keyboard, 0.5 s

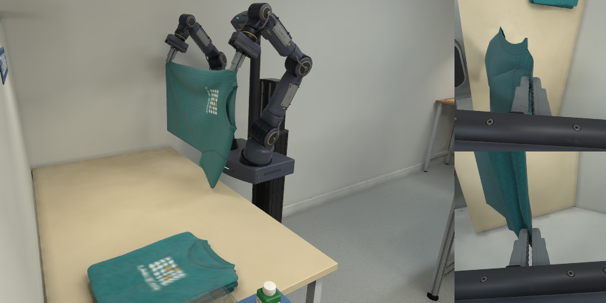R -301 94 1743, -42 87 -25, -74 -49 -46, 4. L 25 94 1211, -41 88 -25, -75 -48 -46, 4. Base. Camera 625, 0 32 95, 100 -1 0

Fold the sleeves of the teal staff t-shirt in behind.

R> d41 r9 w20 k2 j3 x4 L> d41 r9 w20 k2 j3 x2
